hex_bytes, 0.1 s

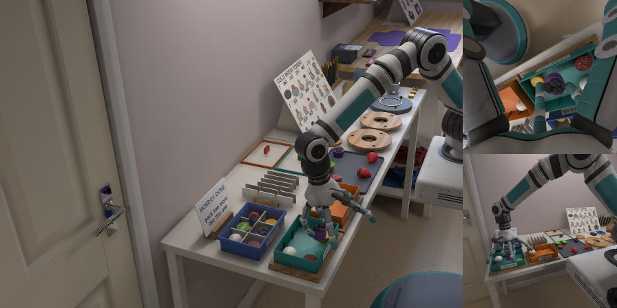R 230 883 1211, 23 97 -4, -90 23 38, 120, tips 0 -119 127, 112 -36 129, 35 49 147, -15 21 156, -112 -36 129. Base. Camera 988, -3 47 88, 100 6 0

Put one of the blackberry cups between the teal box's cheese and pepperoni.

80680C83780080080041B800800800800800800800800800800800800800800800800800800
